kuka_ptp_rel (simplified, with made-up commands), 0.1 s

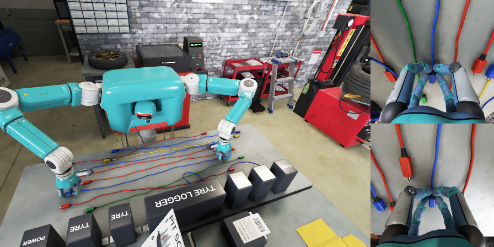R joints 92 85 -113 119 87 -59 96, 374 -396 834, -1 -7 -100, 71 -70 4, 12, tips 0 -10 120, 9 0 119, 0 15 122, -16 0 122. L joints 70 79 -82 120 82 -74 101, 387 348 834, 1 7 -100, -72 -69 -5, 13, tips 0 11 120, 9 0 119, 0 -15 122, -16 0 122. Torso joints 401. Base. Camera 972 -126 1591, -74 30 -60, 34 94 6

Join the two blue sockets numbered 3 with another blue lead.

R: GRIP(0.0)
L: GRIP(0.0)
